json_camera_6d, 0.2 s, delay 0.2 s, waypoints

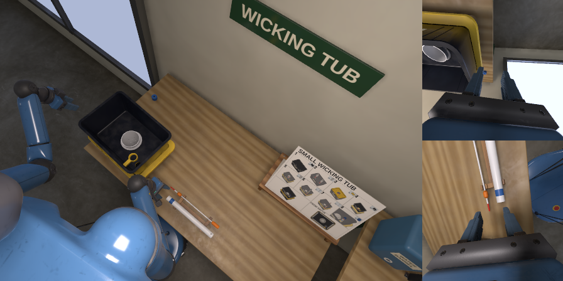R -234 248 1205, 29 33 90, -64 77 -7, 46. L -651 -170 1166, 26 11 96, -66 -70 26, 40. Base. Camera 2045, 6 -40 -91
{"right": {"position": [-0.234, 0.248, 1.205], "rotation": [0.711, 0.554, -0.433, -0.640, 0.765, -0.071], "gripper": 0.046}, "left": {"position": [-0.651, -0.170, 1.166], "rotation": [-0.705, 0.701, 0.108, -0.660, -0.704, 0.263], "gripper": 0.040}, "base": [0.000, 0.000, 0.000]}

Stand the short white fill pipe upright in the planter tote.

{"right": {"position": [-0.234, 0.285, 1.240], "rotation": [0.688, 0.500, -0.525, -0.624, 0.778, -0.077], "gripper": 0.046}, "left": {"position": [-0.652, -0.170, 1.165], "rotation": [-0.705, 0.701, 0.108, -0.660, -0.704, 0.263], "gripper": 0.040}, "base": [0.000, -0.001, 0.000]}
